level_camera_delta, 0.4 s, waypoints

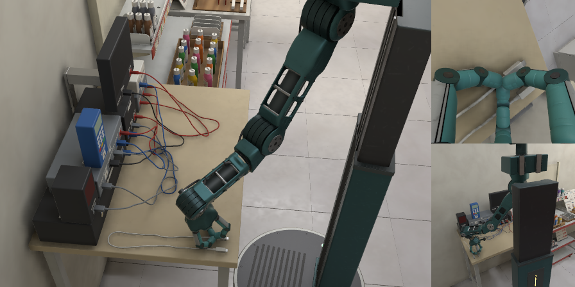R 15 1219 872, 39 92 -5, 38 -21 -90, 1, tips 0 -10 135, 7 4 132, -7 4 136. Base. Camera 1220, 1 69 72, 100 -1 0

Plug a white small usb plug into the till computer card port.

R502497502501500499509t500517487i482490484m524486476
